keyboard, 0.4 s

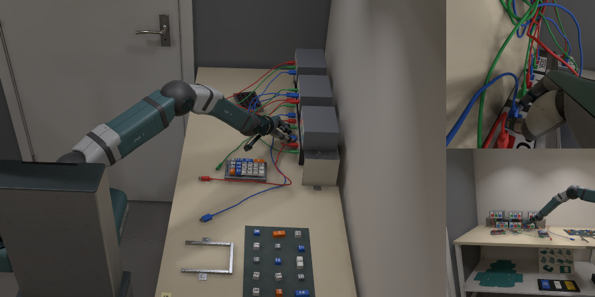R 246 1147 1598, 80 60 0, 4 -5 100, 5, tips 16 32 124, 16 60 125, 6 45 63. Base. Camera 1184, 0 60 80, 100 0 0

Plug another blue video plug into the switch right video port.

> d2 x5
